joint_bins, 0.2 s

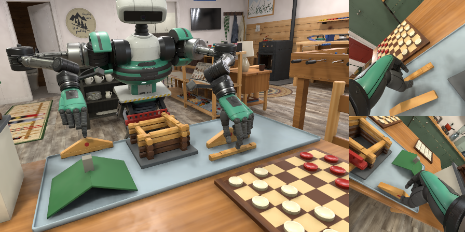R joints 78 94 -69 129 64 -56 44, 481 -335 82, 0 1 -100, 100 0 0, 14, tips 15 27 124, 15 67 126, 6 44 74, -10 40 66, -21 39 60. L joints 97 18 -89 63 55 -61 54, 723 60 44, 1 0 -100, -100 0 -1, 15, tips 15 -26 124, 15 -68 125, 6 -44 74, -9 -40 66, -21 -39 60. Torso joints 153. Base. Camera 1216 -326 340, -88 36 -32, 40 91 -6

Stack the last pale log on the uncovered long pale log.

128 128 128 128 128 128 128 37 128 128 128 128 128 128 128 128 128 128 128 128 128 128 128 127 127 128 127 127 129 128 36 128 128 128 128 128 128 128 128 128 128 128 128 128 128 128 128 128 128 128
